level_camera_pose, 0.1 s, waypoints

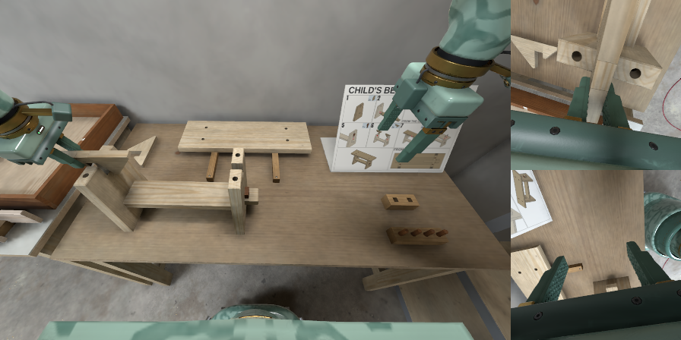R 273 253 273, 0 100 1, -1 1 -100, 78. L -414 330 291, 3 98 20, -2 20 -98, 17. Base. Head 0 52. Camera 1328, 0 79 62, 100 0 0
R568563318500600501499501400078 L397583323503598520498520402017 B500500500 E500500

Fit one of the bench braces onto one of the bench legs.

L396585323503598522498522402000 B500499500 E503500
